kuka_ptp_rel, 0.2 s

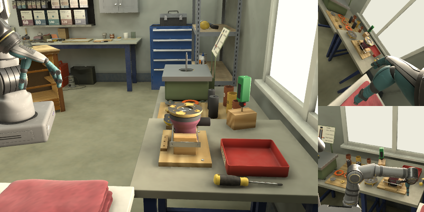R joints 54 1 -26 99 38 76 -88, 226 -333 318, 0 0 -100, 100 0 0, 81, tips 13 -10 103, 18 89 104, 3 90 105. Torso joints 504. Base. Camera 380 -1139 521, 21 92 -34, 97 -23 -2

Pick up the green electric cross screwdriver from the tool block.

PTP_REL {A1 -0.02, A2 -0.03, A3 0.01, A4 -0.11, A5 0.01, A6 0.07, A7 0.10}
